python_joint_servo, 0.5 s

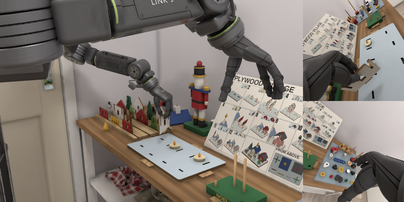R joints 66 84 -61 111 72 -63 29, 500 -400 1117, 0 0 -100, 100 0 0, 81, tips 13 -10 103, 18 89 104, 3 90 105, -11 90 102, -24 88 86. L joints 30 57 -55 106 51 -42 5, 484 211 885, 5 1 -100, -77 63 -3, 1, tips 13 -32 105, 20 -46 105, 5 -45 106, -9 -35 47, -18 -35 43. Torso joints 816. Base. Camera 203 -954 1280, 19 94 -27, 98 -21 -4
right.servo_j([1.153, 1.468, -1.064, 1.930, 1.263, -1.095, 0.511])
right.gripper.move(0.081)
right.move_thumb(0.013, -0.010, 0.103)
right.move_index(0.018, 0.089, 0.104)
right.move_middle(0.003, 0.090, 0.105)
right.move_ring(-0.011, 0.090, 0.102)
right.move_little(-0.024, 0.088, 0.086)
left.servo_j([0.524, 0.991, -0.957, 1.852, 0.896, -0.736, 0.085])
left.gripper.move(0.001)
left.move_thumb(0.013, -0.032, 0.105)
left.move_index(0.020, -0.046, 0.105)
left.move_middle(0.005, -0.045, 0.106)
left.move_ring(-0.009, -0.035, 0.047)
left.move_little(-0.018, -0.035, 0.043)
torso.move(0.816)
base.move(0.000, 0.000, 0.000)

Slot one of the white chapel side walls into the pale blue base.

right.servo_j([1.153, 1.469, -1.064, 1.931, 1.264, -1.094, 0.511])
left.servo_j([0.721, 0.810, -1.072, 1.639, 1.283, -0.821, -0.522])
left.gripper.move(0.000)
left.move_thumb(0.014, -0.047, 0.099)
left.move_index(0.018, -0.039, 0.102)
left.move_middle(0.004, -0.037, 0.102)
